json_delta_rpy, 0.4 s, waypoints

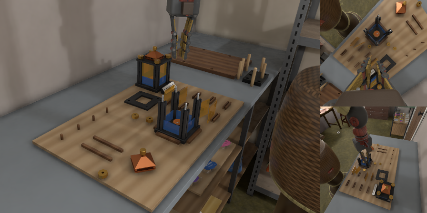R 523 156 239, 0 1 -100, 54 84 1, 17. Camera -21 871 546, 56 -66 -50, -74 -67 5

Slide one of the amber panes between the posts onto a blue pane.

{"arm": {"position": {"x": 44.4, "y": -25.9, "z": 12.7}, "rotation": {"roll": -0.6, "pitch": 0.0, "yaw": -17.8}}}
